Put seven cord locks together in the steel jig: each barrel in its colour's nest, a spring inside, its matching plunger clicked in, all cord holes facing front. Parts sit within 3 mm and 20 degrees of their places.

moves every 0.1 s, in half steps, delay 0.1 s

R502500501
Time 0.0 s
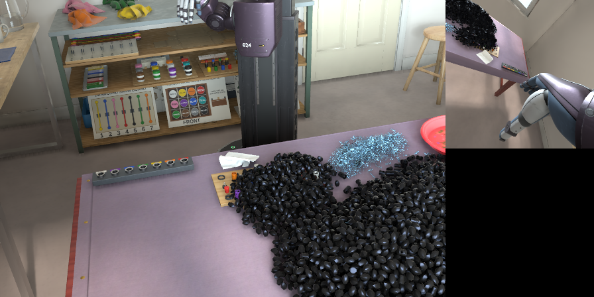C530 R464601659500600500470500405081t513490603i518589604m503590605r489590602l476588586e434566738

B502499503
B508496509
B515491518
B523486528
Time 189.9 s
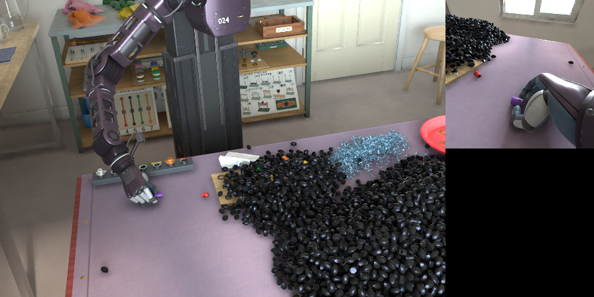C530 R441685514555582512522500402010t514524590i514555592m505537562r492533556l483533550e400619589

hold
hold
hold
hold
hold
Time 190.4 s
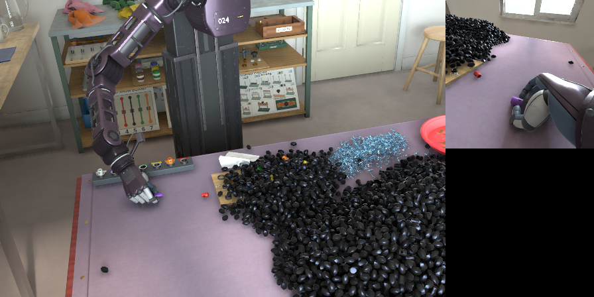C530 R441685514555582512522500402010t514524590i514555592m505537562r492533556l483533550e400619589

hold
hold
hold
hold
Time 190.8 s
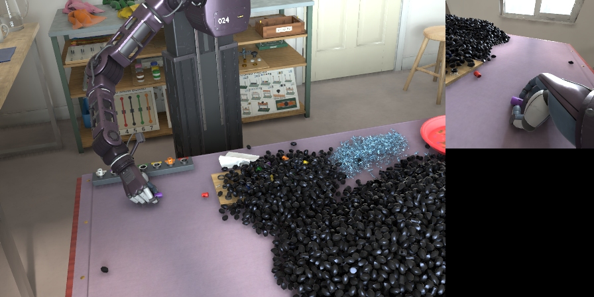C530 R441685514555582512522500402010t514524590i514555592m505537562r492533556l483533550e400619589

hold
hold
hold
hold
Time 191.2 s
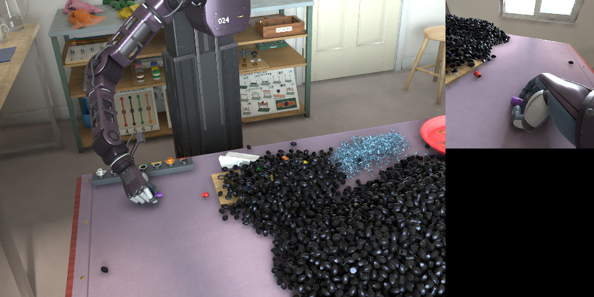C530 R441685514555582512522500402010t514524590i514555592m505537562r492533556l483533550e400619589

hold
hold
hold
hold
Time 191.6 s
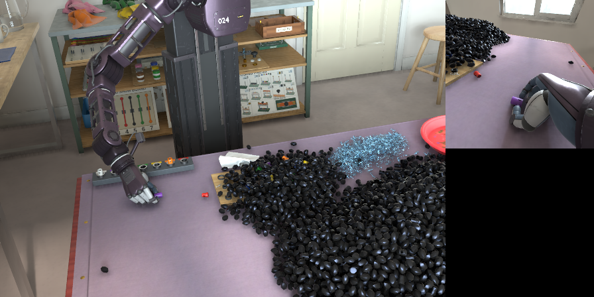C530 R441685514555582512522500402010t514524590i514555592m505537562r492533556l483533550e400619589

Rt500501500i500499500
Rt500505500i501495500
hold
Ri500495500
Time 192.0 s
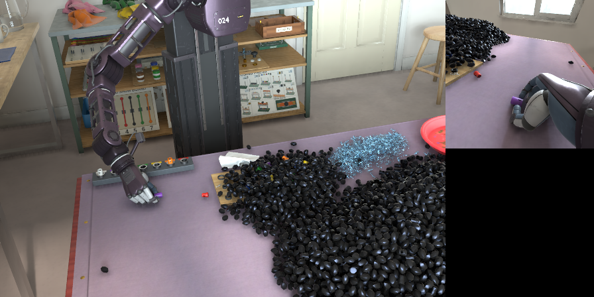C530 R441685514555582512522500402005t514527591i515552592m505537562r492533556l483533550e400619589

Rt500498500i500499500
Rt500499499i500498499m500500499r500500499
Rm500500498r500500498l500500498
Rt500502499i500497499m500500497r500500497
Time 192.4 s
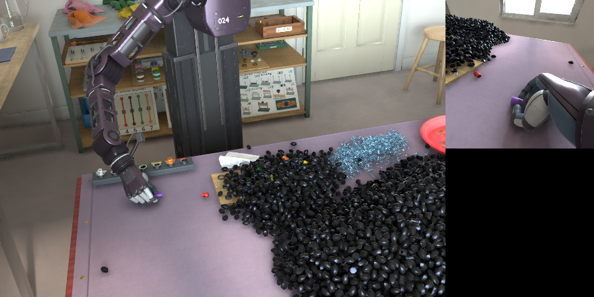C530 R441685514555582512522500402005t514526590i515550591m505537561r492533554l482533549e400619589

Rm500500497l500500498
Rt500503499r500500498l500500498
Rm500500498
Rt501503499r499501499l500501499
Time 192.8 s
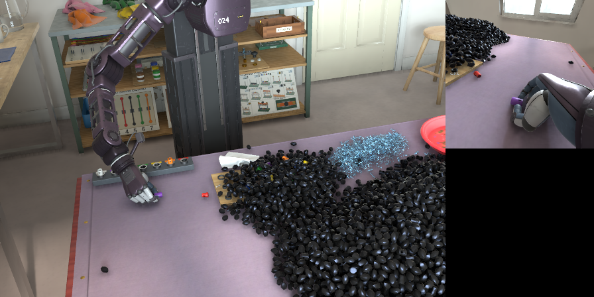C530 R441685514555582512522500402004t514527590i515550592m505537558r492533552l482533547e400619589

hold
R502498501r500501499
R502494501
R501490503
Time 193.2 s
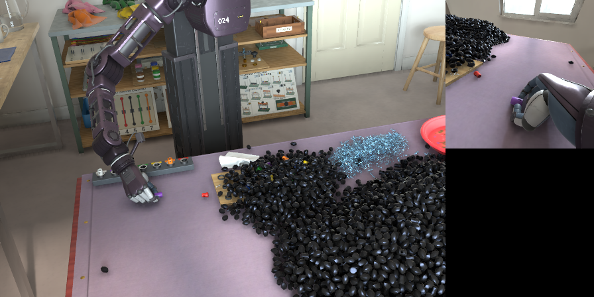C530 R441684514556582512522500402004t515527590i515550592m505537557r492534551l482534546e400619589

R501486503
R502482501
R501478498e486480496
R500468500e480472496
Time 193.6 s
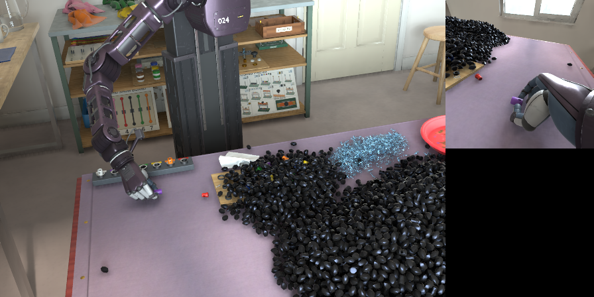C530 R441681514555582512522500402004t515527590i515550592m505537557r492534551l482534546e398616589

R501456503e474462495
R499450502498502510500
R497450503496502524500
R493462506494502530500e470376448
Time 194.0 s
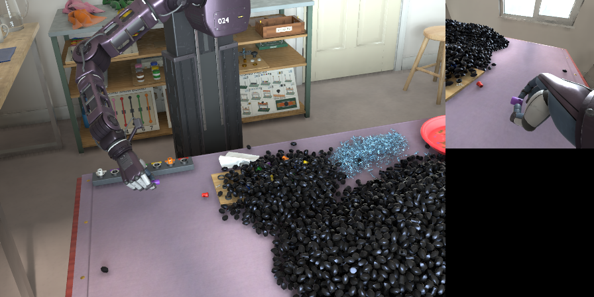C530 R439672514549587511520500402004t515527590i515550592m505537557r492534551l482534546e391602586

R495472511495500526500e487384444
R496480516498498521500e494418467
R497482516498498519500t500502500i501497499e495458491
R490484519494500525500e487500525
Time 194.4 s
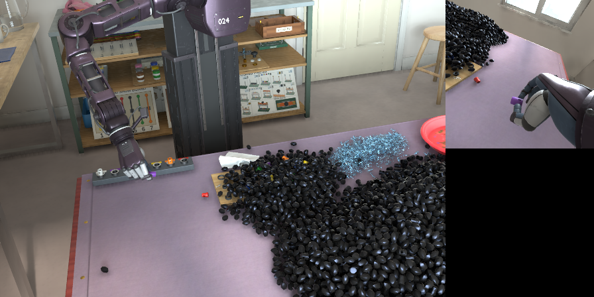C530 R437668516534594509521501402004t515527590i515550592m505537557r492534551l482534546e388585579

R480484522492502534500e479520550
R471486522490502539500e482530553
R470490524492500540500
R470496524492500540500e493532543
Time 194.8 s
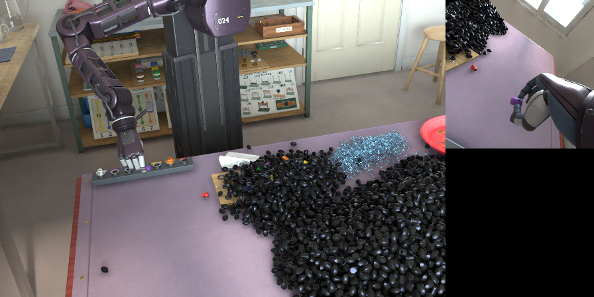C530 R432665521510600503520501402004t515527591i516549592m505537557r492534551l482534546e385590589

R472498525492502540500e495538542
R472500525492502540500
R471500527492500540500
R471502527492500540500
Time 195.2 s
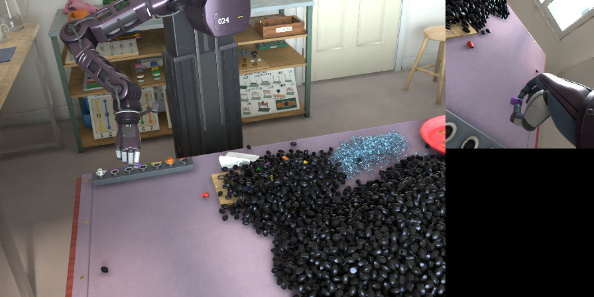C530 R424665525482598497519500402004t515527591i516549592m505537557r492534551l482534546e384596595

R471502527492500540500
R472502525492502538500
R472502525492502538500
R472502525492502540500
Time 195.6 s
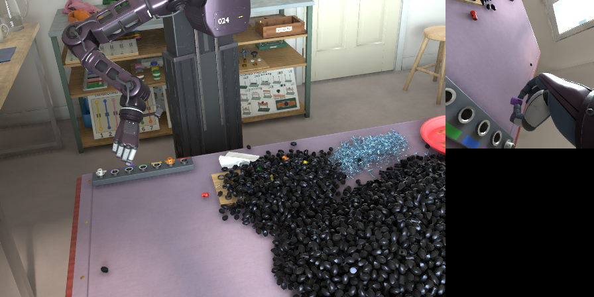C530 R417665531456590492519500402004t515527591i516549592m505537557r492534551l482534546e385598598

R472504525492500540500
R470506524492500540500
R470508524492500538500
R470512524492502538500e513544530
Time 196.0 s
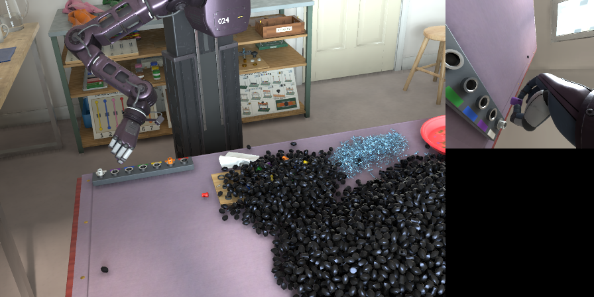C530 R410666535434574487518499402004t515527591i516549592m505537557r492534551l482534546e386602599

R475516522492502538500e527576564
R484524517494502530500e536582569
R493530512496500520500e535564552
R498522504e520534524
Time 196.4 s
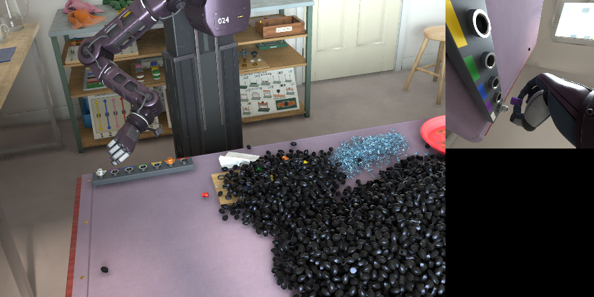C530 R406670539420558485517499402004t515527591i516549592m505537557r492534551l482534546e392616611

hold
hold
hold
hold
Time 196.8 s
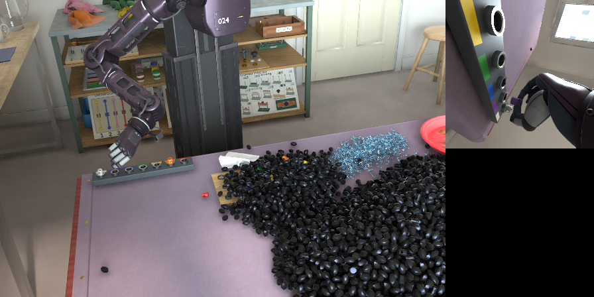C530 R406671539419557485518499402004t515527591i516549592m505537557r492534551l482534546e393617612

hold
hold
R502500501
R502500501499500502500
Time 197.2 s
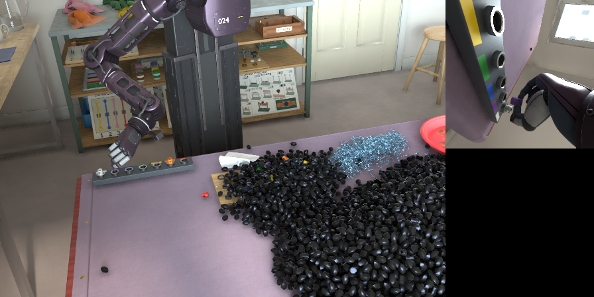C530 R406671539419557485518499402004t515527591i516549592m505537557r492534551l482534546e393617612

hold
hold
hold
hold
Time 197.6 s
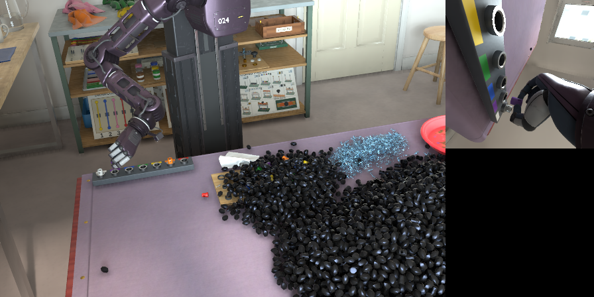C530 R406671539419557484518499402004t515527591i516549592m505537557r492534551l482534546e393617612

hold
R501506498499498497500
R501512498495498496500e506508518
R500514500497498497500e512516523
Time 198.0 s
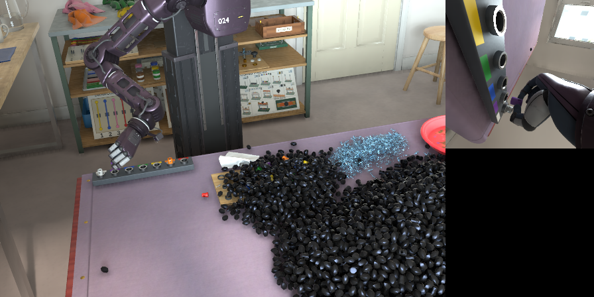C530 R405672539420558483519497402004t515527591i516549592m505537557r492534551l482534546e393618613

R500512500e513518521
R502510501e511516515
R503508499e512514514
R503506499e512514514
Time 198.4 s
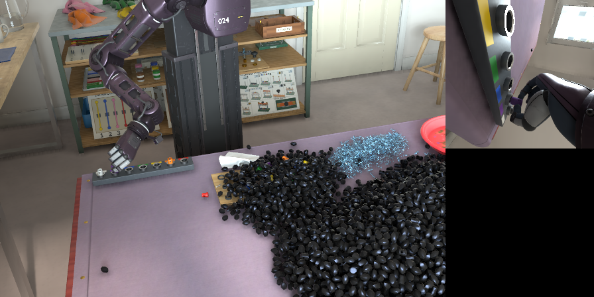C530 R405675539420558483519497402004t515527591i516549592m505537557r492534551l482534546e396622616

R502506501e512514514
R502508501e512514514
R500506500e512512512
R503504499
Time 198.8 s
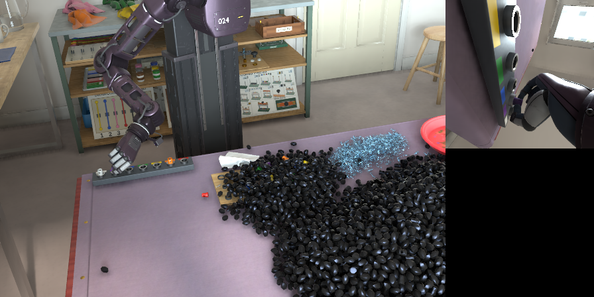C530 R405676539420558483519497402004t515527591i516549592m505537557r492534551l482534546e398624619

Ri500499499
Rt500501500i500499500
Rt500499500i500501500
Rt500496500i500503500
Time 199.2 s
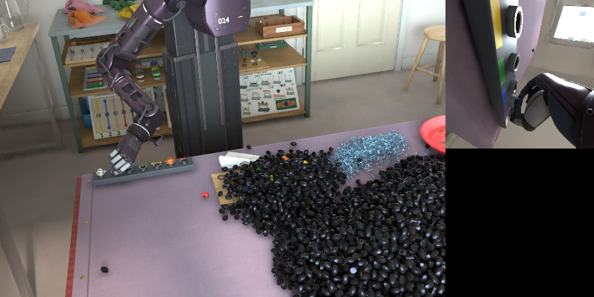C530 R405676538420558482519497402005t515526591i516550592m505537557r492534551l482534546e399625619

Rt500496500i500503500
hold
Rt500501500i499503500m500500502r500500502l500500501
Rt500501500m500500504l500499502
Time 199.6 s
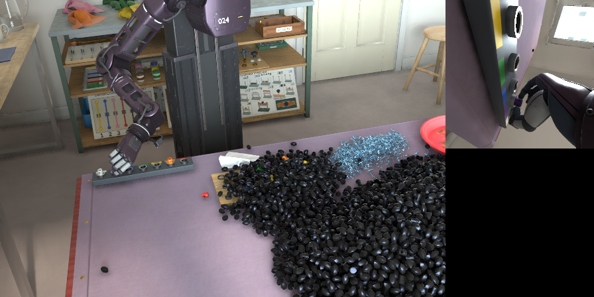C530 R405676538420558482519497402010t515523591i515553592m505537558r492534551l482534546e399625619

Rm500500504
Rm500500503r500500502l500499502
hold
hold
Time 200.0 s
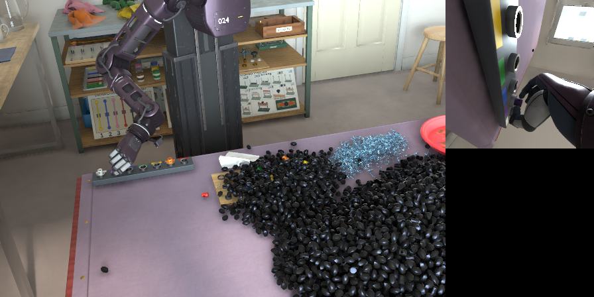C530 R405676538420558482519497402010t514524591i515555592m505537562r492534554l482533549e399625619

Rr499500501l500500501
hold
hold
hold
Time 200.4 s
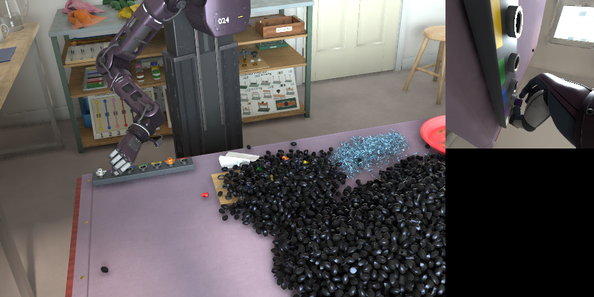C530 R405676538420558482519497402010t514524591i515555592m505537562r491534555l482533550e399625619

hold
hold
hold
hold
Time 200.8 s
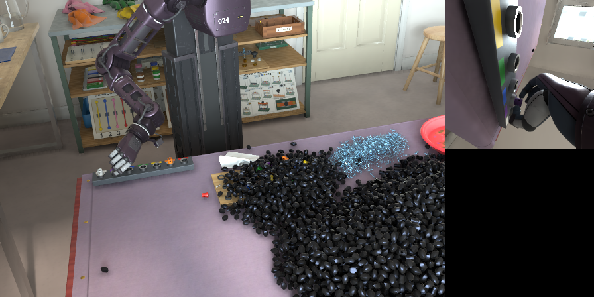C530 R405676538420558482519497402010t514524591i515555592m505537562r491534555l482533550e399625619

hold
hold
hold
hold
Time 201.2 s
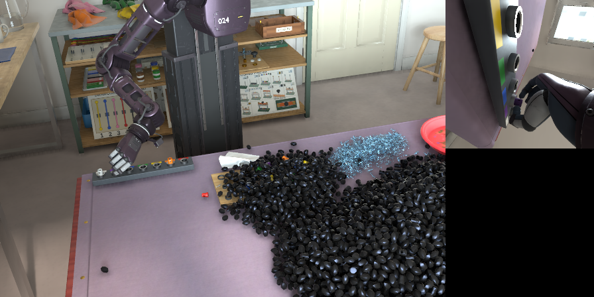C530 R405676538420558482519497402010t514524591i515555592m505537562r491534555l482533550e399625619

hold
hold
hold
hold
hold
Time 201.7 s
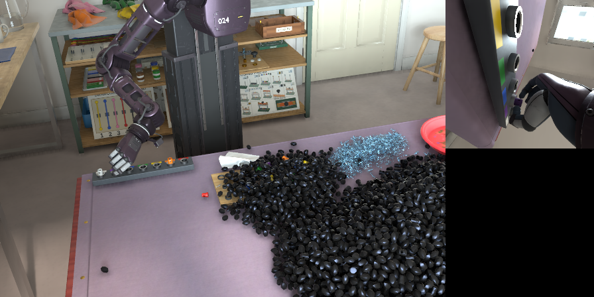C530 R405676538420558482519497402010t514524591i515555592m505537562r491534555l482533550e399625619

hold
hold
hold
hold
hold
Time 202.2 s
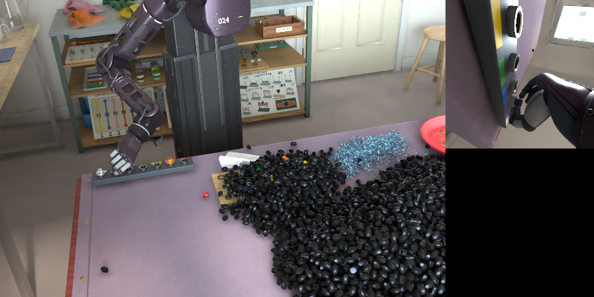C530 R405676538420558482519497402010t514524591i515555592m505537562r491534555l482533550e399625619

hold
hold
hold
hold
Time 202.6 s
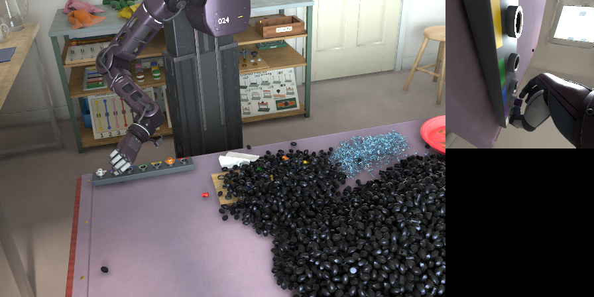C530 R405676538420558482519497402010t514524591i515555592m505537562r491534555l482533550e399625619

hold
hold
hold
hold
hold
